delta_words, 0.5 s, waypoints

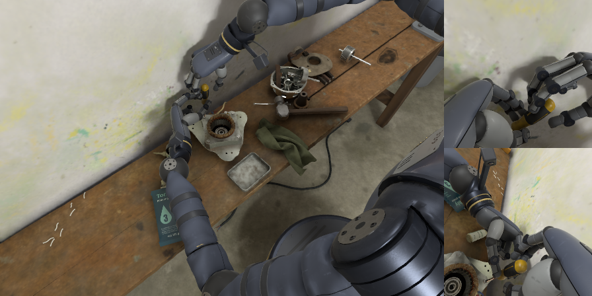R -58 593 554, -11 99 10, -93 -7 -35, 33, tips 15 22 125, 24 71 126, 6 70 125, -10 41 66, -21 39 60. L -73 636 554, 70 6 71, 70 14 -70, 14, tips 15 -32 125, 24 -61 126, 6 -61 125, -10 -42 56, -22 -42 51. Base. Camera 783, -3 85 53, 100 3 0

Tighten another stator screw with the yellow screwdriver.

R left 4 up 1 away 2 tipaway 5 ccw 41 tipright 4 close 1t500500500i500501500r500500500l500500499 L right 0 close 14t501488497i499507498m500504499r500500500l500500500 B500500500
